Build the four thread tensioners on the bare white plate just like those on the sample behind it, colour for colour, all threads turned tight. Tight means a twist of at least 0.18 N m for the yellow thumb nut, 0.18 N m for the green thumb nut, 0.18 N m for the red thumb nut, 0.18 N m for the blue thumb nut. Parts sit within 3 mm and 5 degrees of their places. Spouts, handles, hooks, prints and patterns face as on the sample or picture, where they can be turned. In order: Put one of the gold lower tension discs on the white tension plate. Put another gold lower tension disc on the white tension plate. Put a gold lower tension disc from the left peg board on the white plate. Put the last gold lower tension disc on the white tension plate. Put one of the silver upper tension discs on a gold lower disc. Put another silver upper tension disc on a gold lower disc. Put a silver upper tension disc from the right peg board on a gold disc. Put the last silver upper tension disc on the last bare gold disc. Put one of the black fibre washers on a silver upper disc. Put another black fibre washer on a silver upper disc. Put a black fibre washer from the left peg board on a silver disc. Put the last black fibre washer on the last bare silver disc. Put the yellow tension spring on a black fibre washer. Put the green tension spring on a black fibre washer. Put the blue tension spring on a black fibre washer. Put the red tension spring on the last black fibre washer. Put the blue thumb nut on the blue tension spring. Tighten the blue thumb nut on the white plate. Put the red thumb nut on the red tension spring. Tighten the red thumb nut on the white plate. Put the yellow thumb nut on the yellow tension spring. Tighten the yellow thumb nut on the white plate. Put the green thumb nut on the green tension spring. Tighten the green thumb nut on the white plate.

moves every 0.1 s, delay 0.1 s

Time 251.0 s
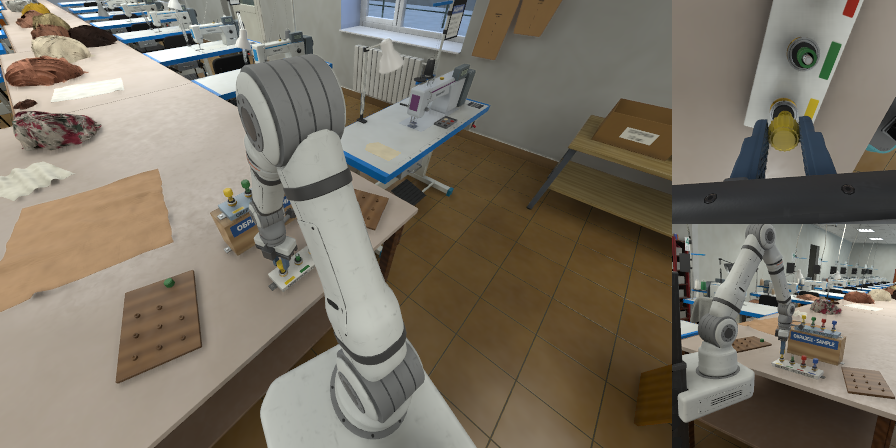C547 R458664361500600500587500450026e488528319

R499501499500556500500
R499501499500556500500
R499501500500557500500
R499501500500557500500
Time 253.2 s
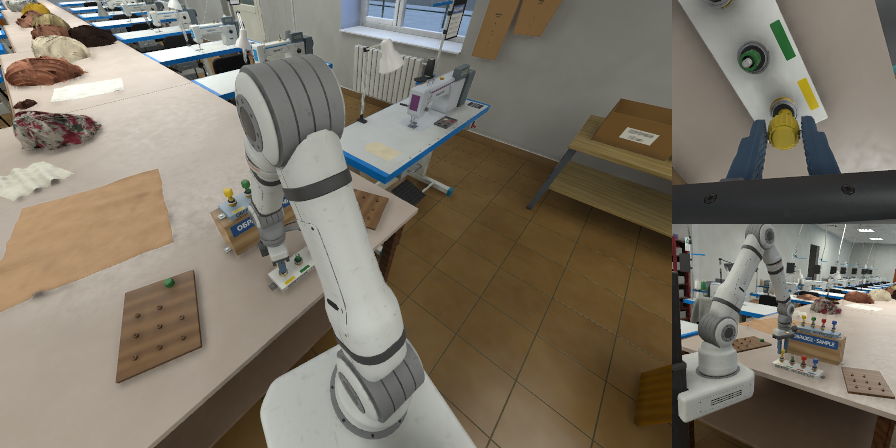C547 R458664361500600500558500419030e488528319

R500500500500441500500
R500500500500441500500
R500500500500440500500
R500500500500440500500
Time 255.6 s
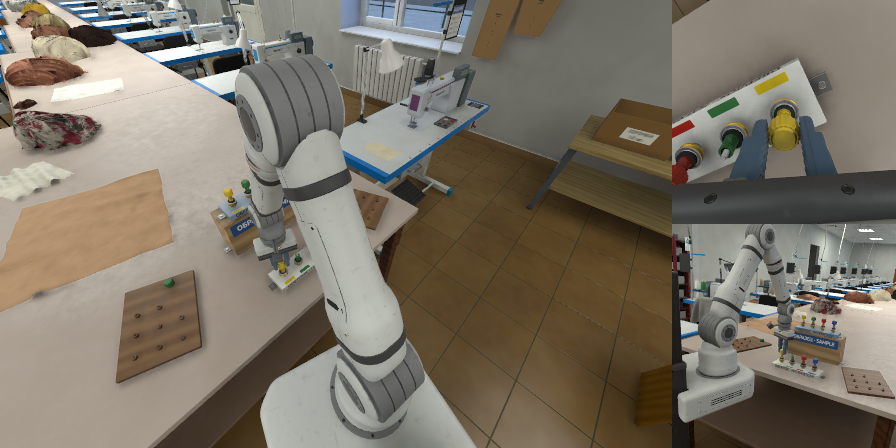C547 R459664361500600500408500461026e488528319

hold
hold
R500500500500500500490
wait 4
R500500500500524500500
R500500500500547500500
R500500500500555500500
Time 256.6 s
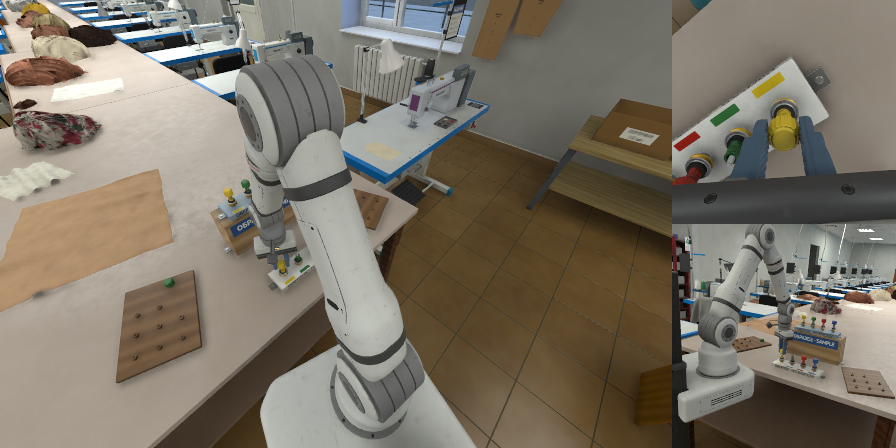C547 R459664361500600500401500484026e488528319

R500500500500555500500
R500500500500556500500
R500500500500556499500
R500500500500556499500
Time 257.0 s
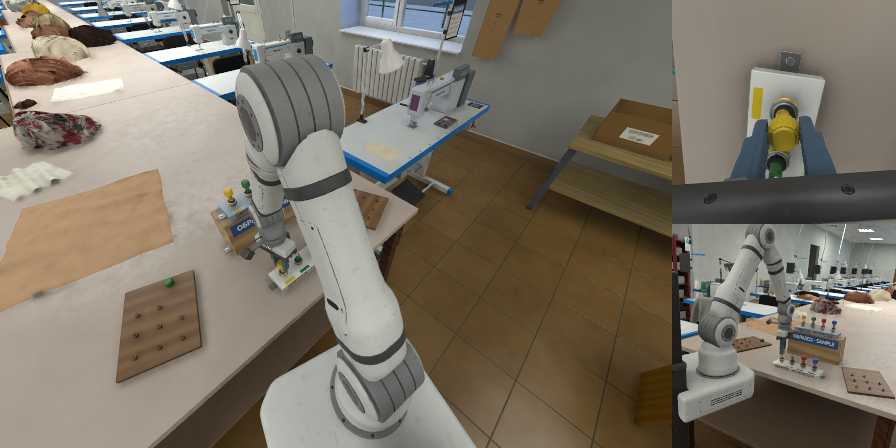C547 R458665361500600500429500570026e488528319

R500500500500556500500
R500500500500556500500
R500500500500556499500
R500500500500556500500
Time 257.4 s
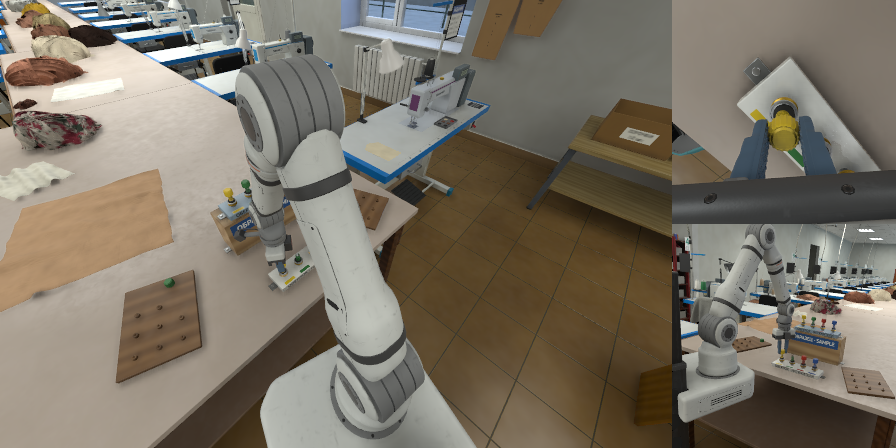C547 R458665361500600500504500600026e488528319

R500500500500556500500
R500500500500556500500
R500500500500556500500
R500500500500556500500
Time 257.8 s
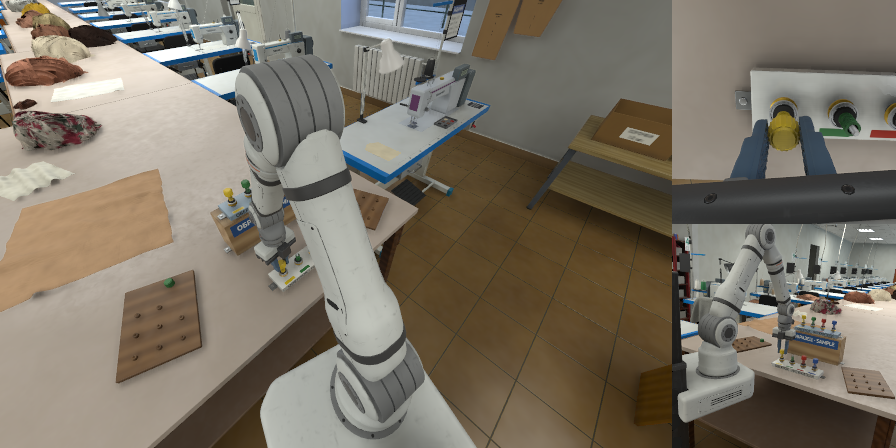C547 R458665361500600500577500564026e488528319

R500500500500556500500
R500500500500556500500
R500500499500556500500
R500500499500556500500
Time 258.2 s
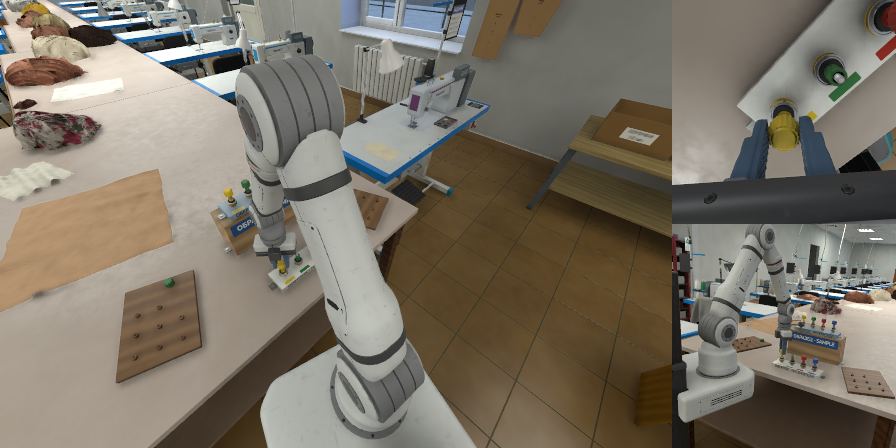C547 R458665361500600500599500485026e488528319

R500500499500556500500
R500500499500556500500
R500500500500556500500
R500500500499556500500
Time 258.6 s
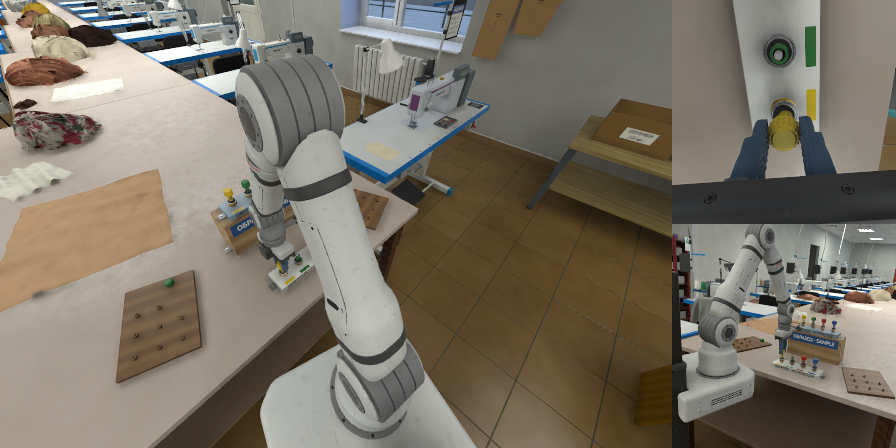C547 R459665361500600500555501417026e488528319

R500500500499556500500
R500500500500556499500
R500500500500556499500
R500500500500556500500
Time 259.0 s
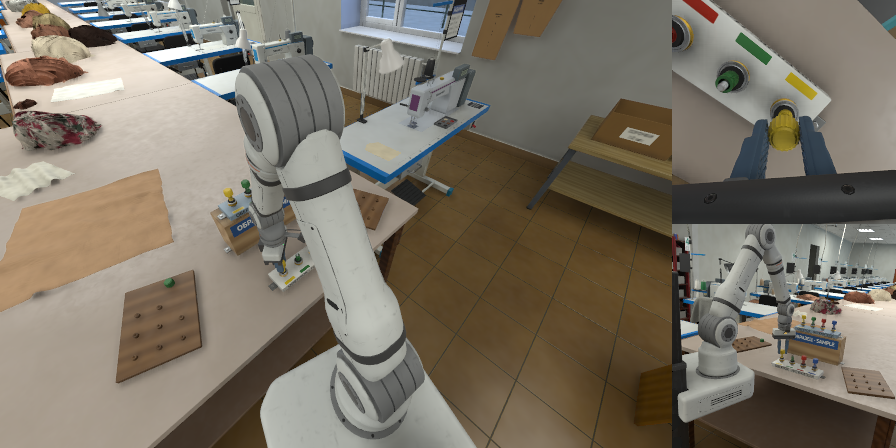C547 R459665361500600500475500403026e488528319

R499500500500552500510
R500500500500532500505
R500500500500511500500
R500500500500502500500
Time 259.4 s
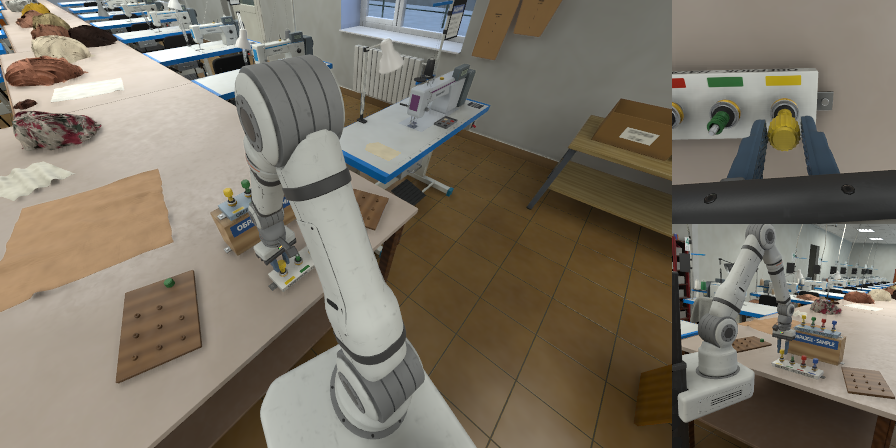C547 R459665361500600500432500427031e488528319

hold
hold
R500500500500475500500
R500500500500450500500
R500500500500441500500
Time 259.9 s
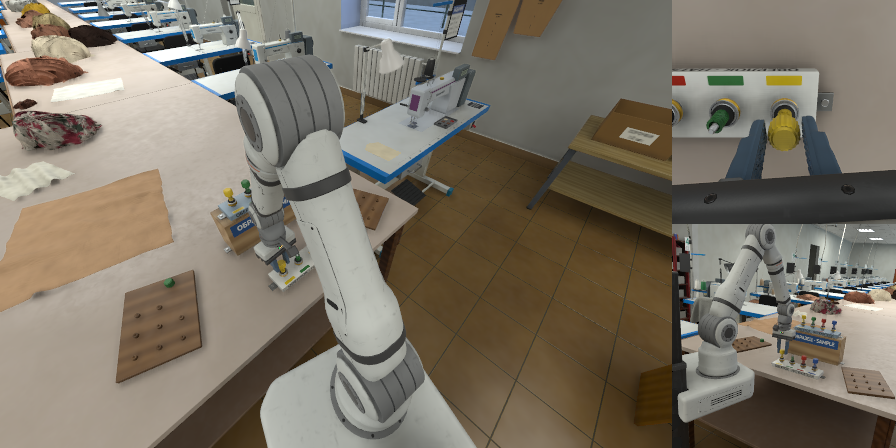C547 R459665361500600500452500412031e488528319

R500500499499441500500
R500500499499440500500
R500500500500440500500
R500500500500440500500
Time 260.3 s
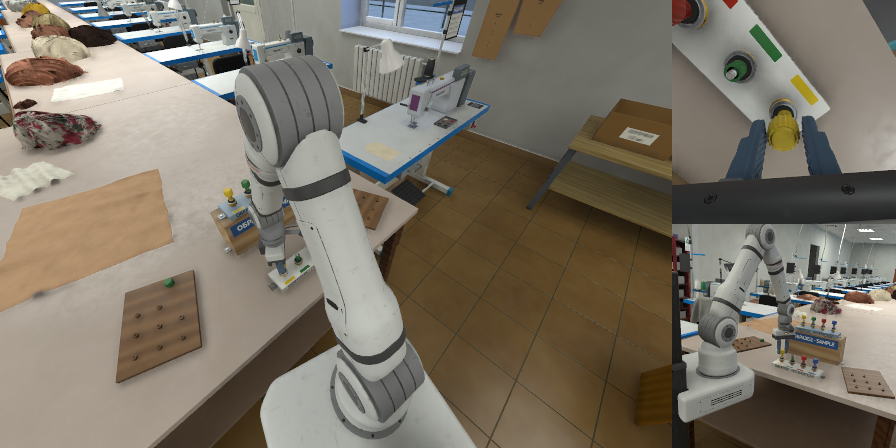C547 R458665361500600500538500408031e488528319

R500499500500440500500
R500499500500441501500
R500500500500441500500
R500500500500440500500
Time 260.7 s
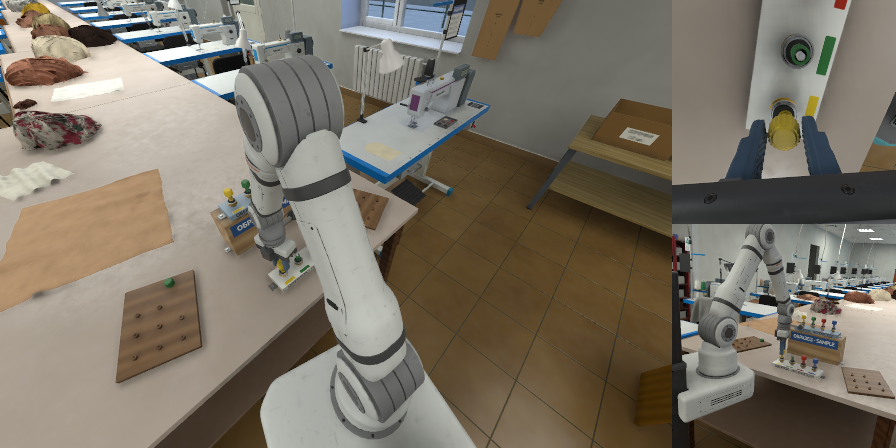C547 R458665361500600500596500471031e488528319

R500500500499440500500
R500500500499440500500
R500500500500440500500
R500500500500441500500
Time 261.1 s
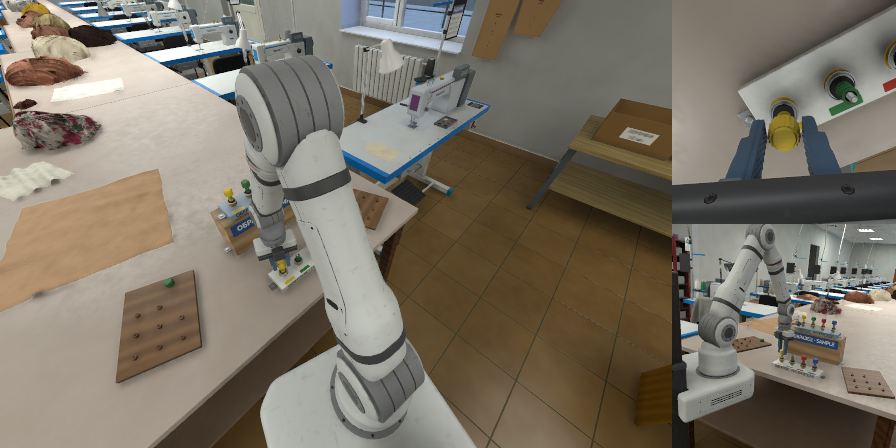C547 R458665361500600500582500557031e488528319

R500499500500441500500
R500500500500440500500
R500500500500440500500
R500500500500440500500
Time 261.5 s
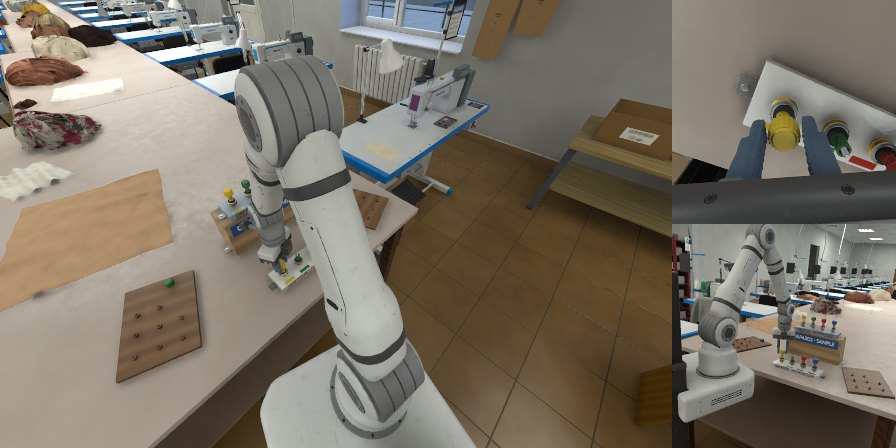C547 R458665361500600500507500600031e487528319

R500500500500440500500
R500500500500441500500
R500500500500441500500
R500499500500440501500
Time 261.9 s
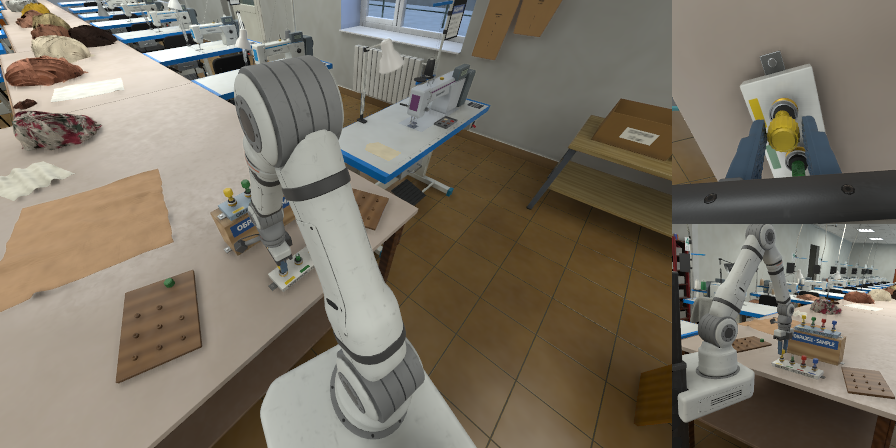C547 R458665361500600500427500568031e487528319

R500499500499440500500
R501500500500440500500
R500500500500444500500
R500500499500463500500
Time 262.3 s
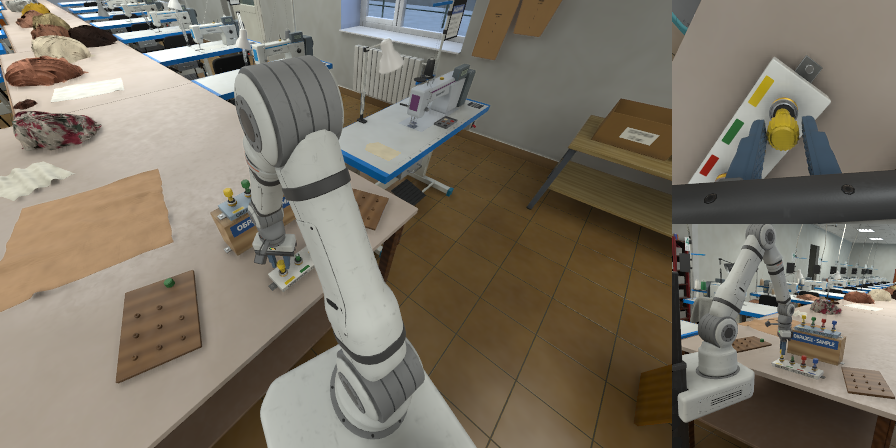C547 R458665361500600500400500497031e488528319

R500500500500482500488
R500500500
hold
hold
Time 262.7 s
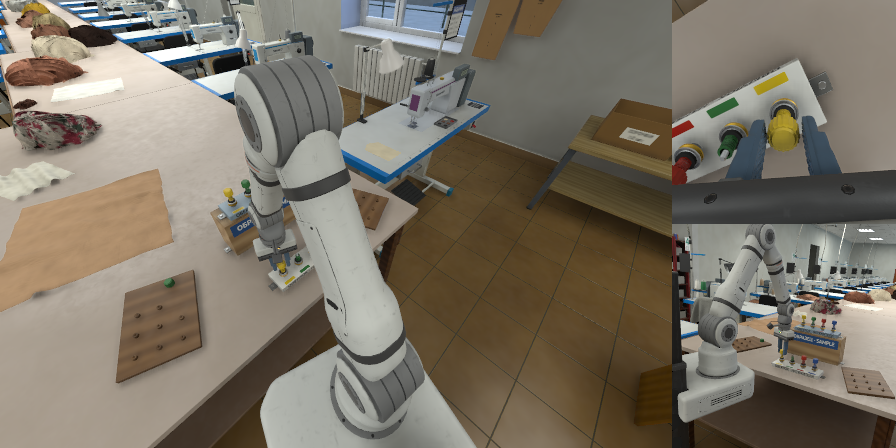C547 R458665361500600500408500461027e487528319

hold
hold
hold
R500499500500500500490
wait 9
R500499500500523500500
R500499500500546500500
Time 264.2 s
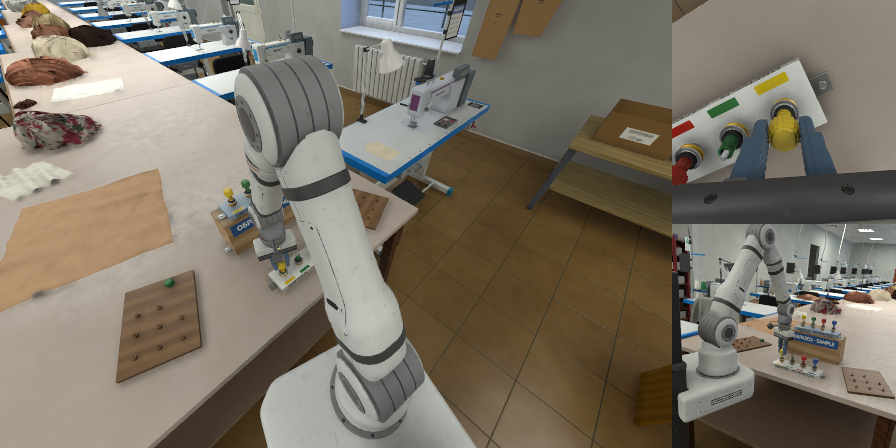C547 R459665361500600500406500465026e487528319

R500499500500555500500
R500499500500555500500
R500499500500556500500
R500499500500556500500
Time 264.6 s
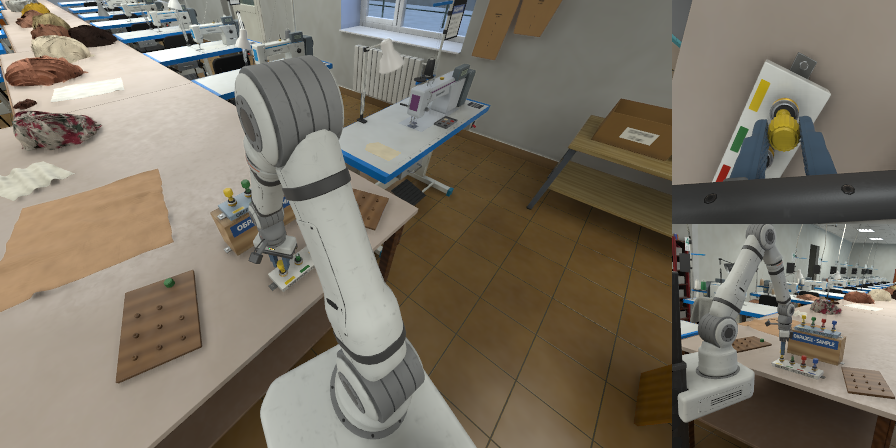C547 R459665361500600500410500544026e488528320

R500499500500556500500
R500499500500556500500
R500499500500556500500
R500499500500556499500
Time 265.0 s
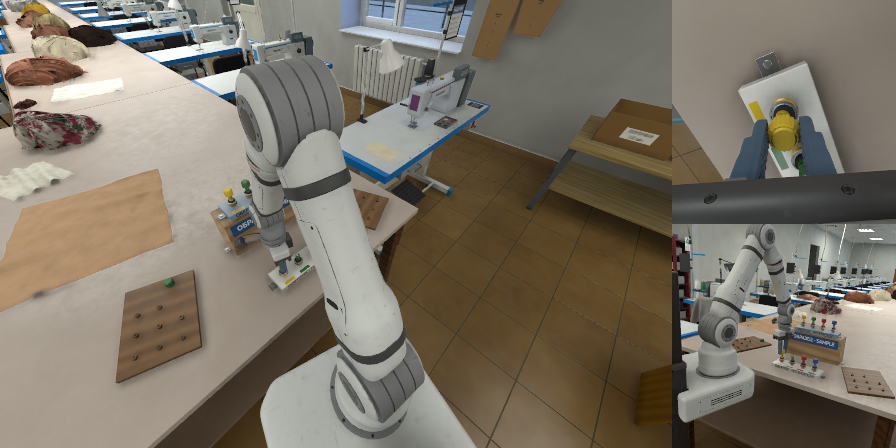C547 R459665361499600500473500596026e488528320

R500499500500556499500
R500499500500556499500
R500499500500556500500
R500499500500556500500
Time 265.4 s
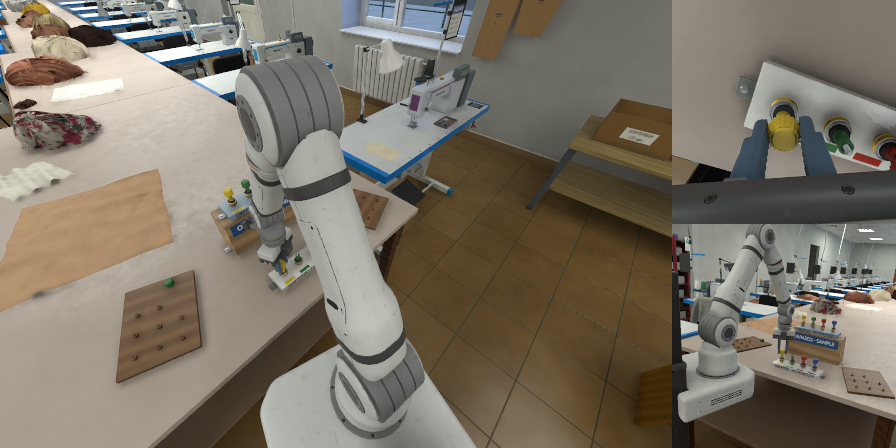C547 R459665361500600500553500585026e488528320

R500499500500556499500
R500499500500556499500
R500499500500556499500
R500499500500556499500
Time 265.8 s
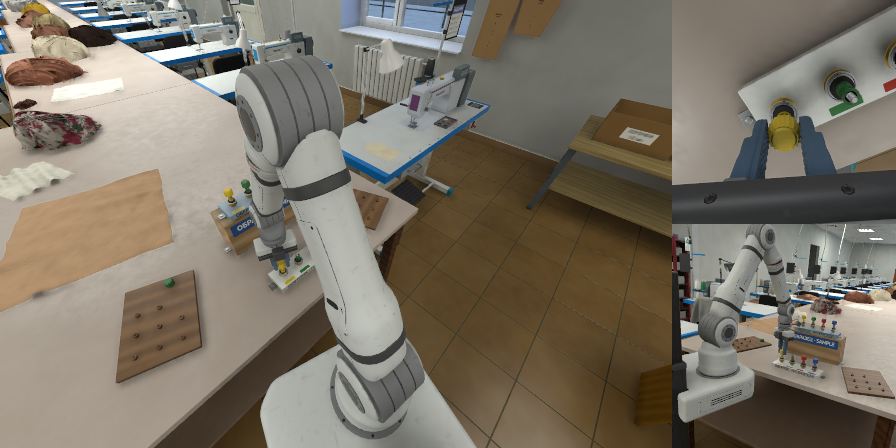C547 R459665361500600500599500517026e488528320

R500499500500556499500
R500499500500556499500
R500499500500556499500
R500499500500556499500
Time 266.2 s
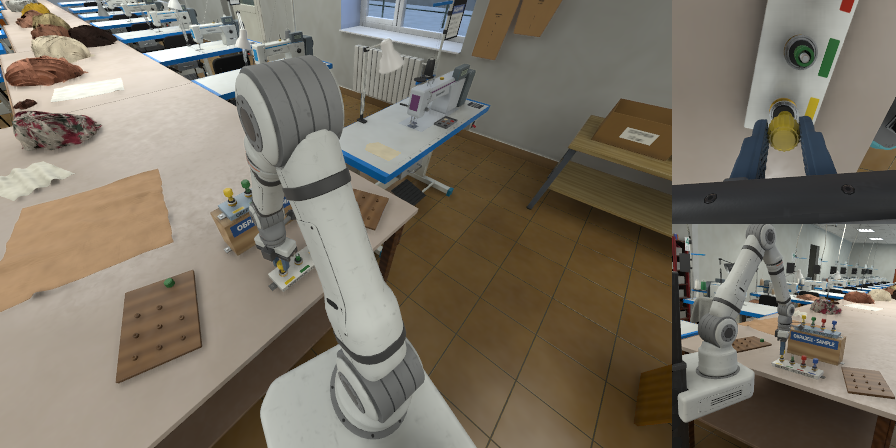C547 R458665361499600500579500438026e488528320

R500499500500555499500
R500499500500556499500
R500499500500556500500
R500499500500556500500
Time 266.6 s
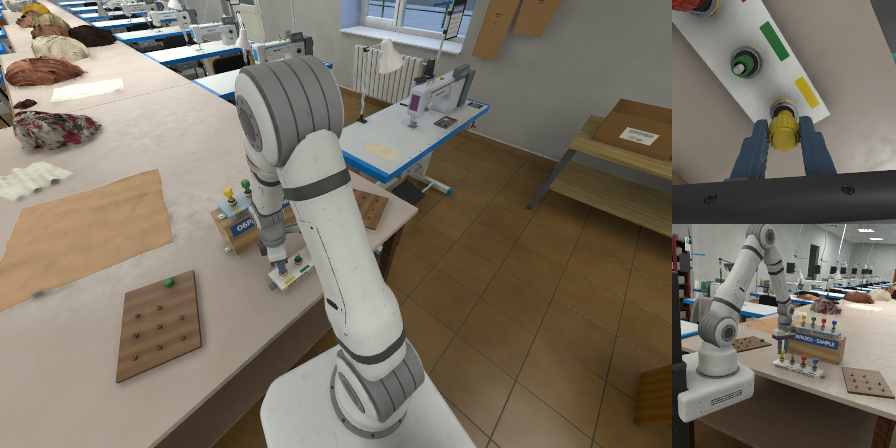C547 R459665361500600500517500402026e488528320

R500499500500555500500
R500499500500551500510
R500499500500532500504
R500499500500512500500
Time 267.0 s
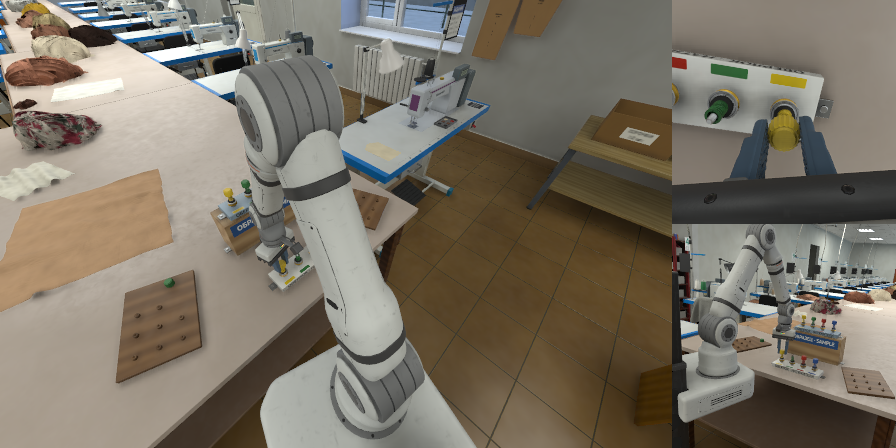C547 R458665361500600500436500423033e488528319

hold
hold
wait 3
R500501500
hold
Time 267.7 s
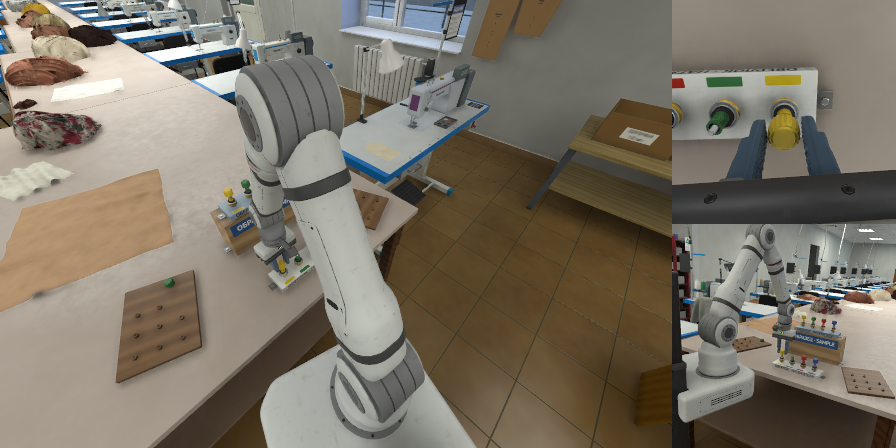C547 R458665361500600500433500426030e488528320

hold
hold
R500500499500475500500
R500500499500450500500
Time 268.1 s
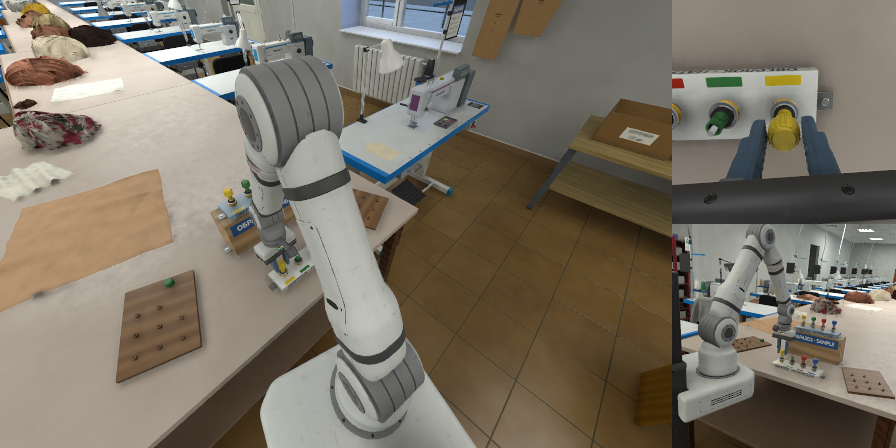C547 R458665361500600500444500417030e487528320

R500500500500441500500
R500499500500441500500
R500499500500441500500
R500500500500441500500
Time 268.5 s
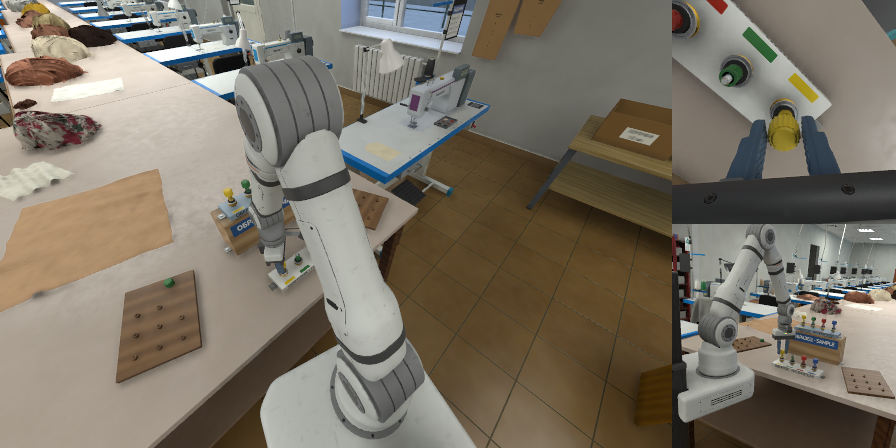C547 R458665361500600500529500404030e487528320

R500500500500440500500
R500500500500440500500
R500500500500441500500
R500500500499441500500
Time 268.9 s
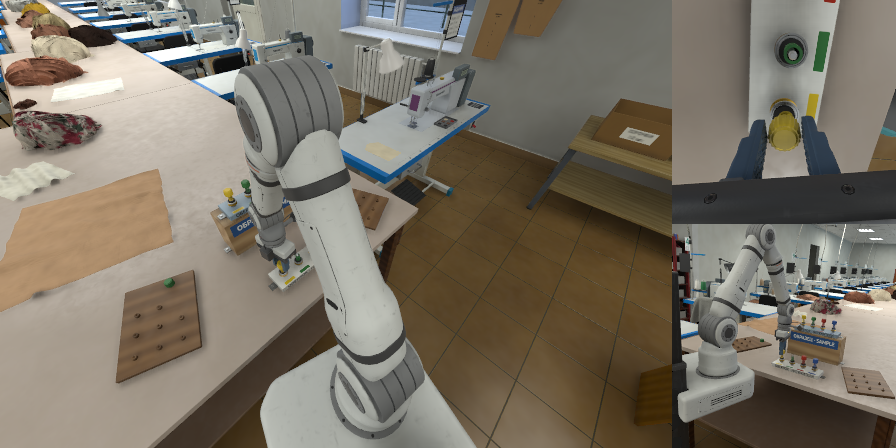C547 R458665361500600500588500452030e487528320

R500500500499440500500
R500500500500440500500
R501499500500441500500
R500499500500441500500
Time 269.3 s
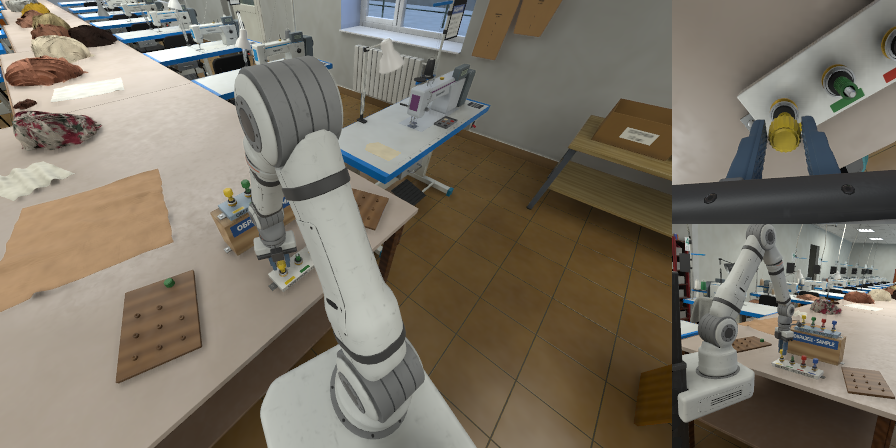C547 R458665361500600500588500548030e487528320

R500500500500440500500
R500500500500440500500
R500500500500441500500
R500500500500441500500
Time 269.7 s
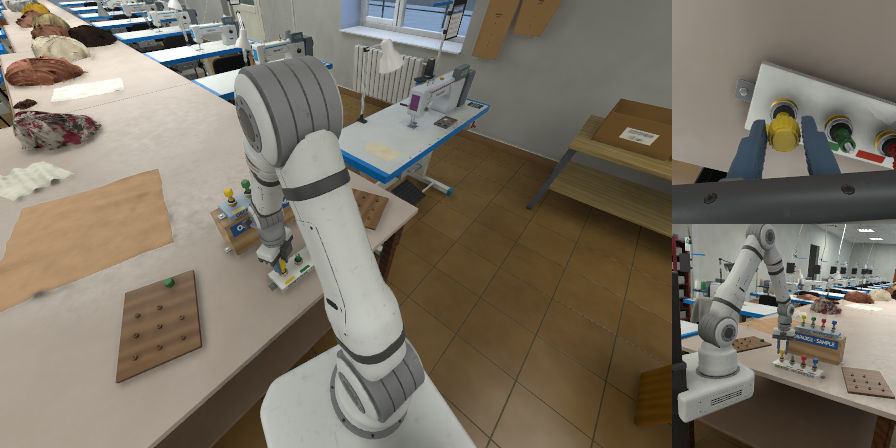C547 R458665361500600500518500598030e487528320

R500500500500440500500
R500500500500440500500
R500499500500441500500
R500499499499441500500
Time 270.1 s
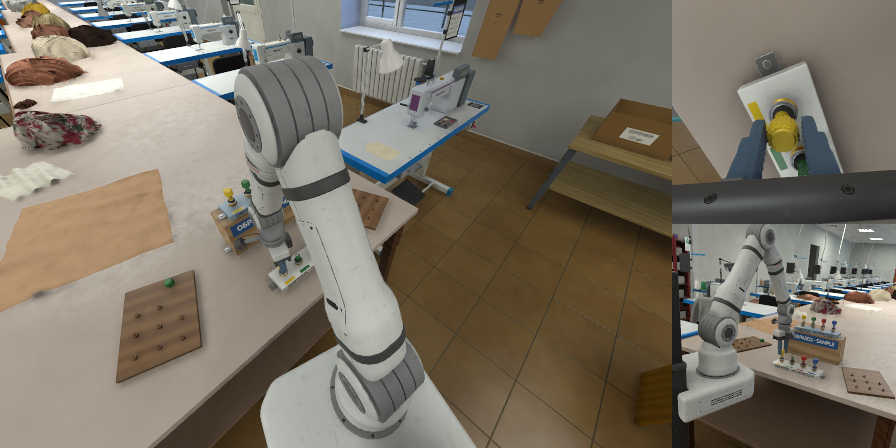C547 R458665361500600500435500576030e487528320

R500500500499440500500
R500500500500440501500
R501500500500441501500
R501500500500444500500
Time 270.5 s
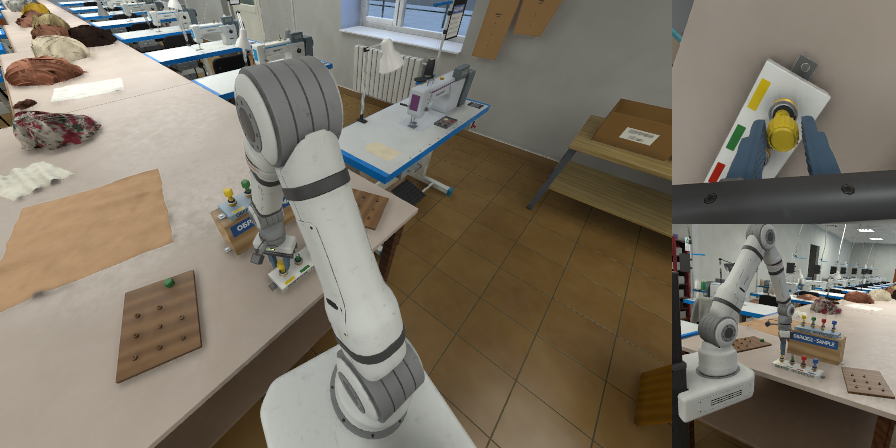C547 R458665361500600500400500508030e487528320

R500500500500462500500
R499500500500482500488
hold
hold
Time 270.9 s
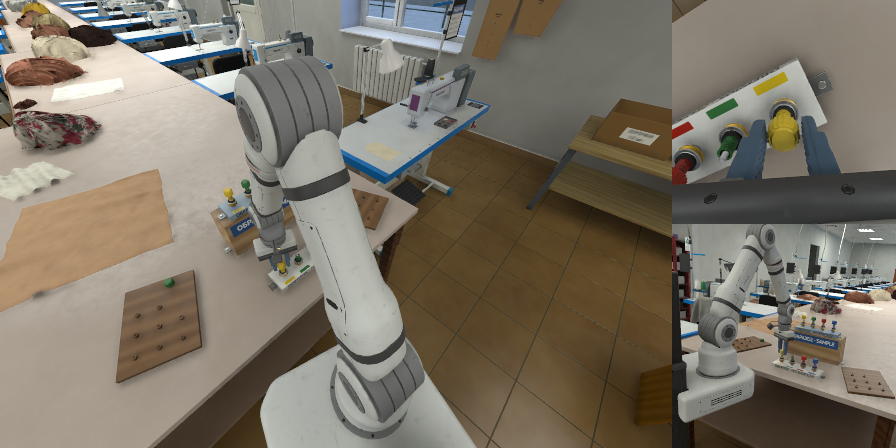C547 R458665361500600500408500461028e487528320

hold
hold
hold
hold
R500500500500500500490
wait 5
R500500500500523500500
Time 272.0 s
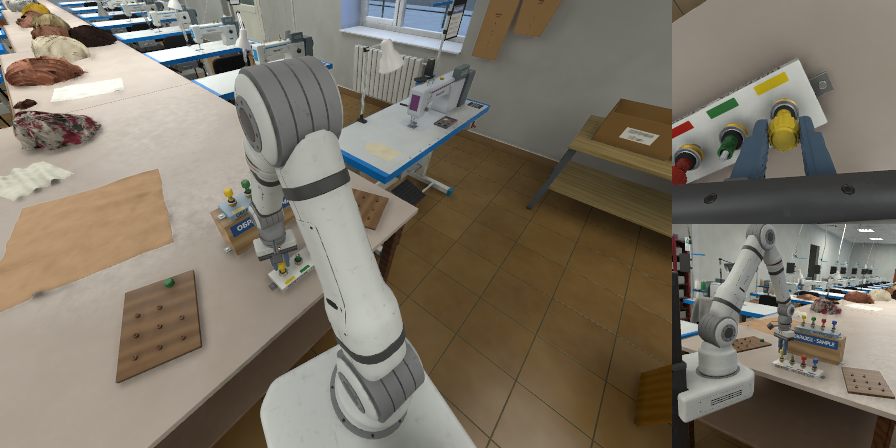C547 R458665361500600500408500462025e487528320

R500500500500546500500
R500500500500555500500
R500500500500555500500
R500500500500556500500
